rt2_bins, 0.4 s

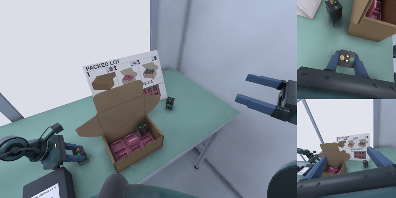R 334 -338 356, 79 61 -7, 61 -79 1, 110. L 414 195 59, 20 -57 -79, -94 -33 1, 38. Base. Camera 111 -18 571, 73 -16 -67, -21 -98 0

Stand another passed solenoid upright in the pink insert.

0 128 128 128 128 128 128 0 129 128 155 128 128 129 255 128 128 128
